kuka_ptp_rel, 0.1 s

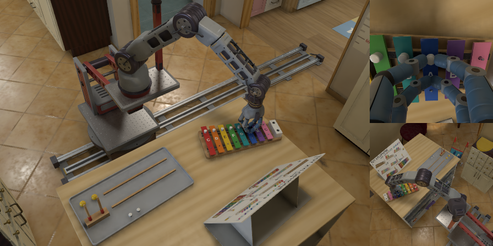R joints -27 41 87 0 52 -42, 869 288 59, 1 1 -100, 35 94 1, 7, tips 19 -12 146, 18 11 146, -18 4 146, -18 -6 146. Torso joints 333. Base. Camera 1509 -539 1204, -54 39 -75, 56 83 2

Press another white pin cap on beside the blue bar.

PTP_REL {A1 0.00, A2 0.23, A3 0.09, A4 0.01, A5 -0.29, A6 -0.01}
GRIP(0.0)
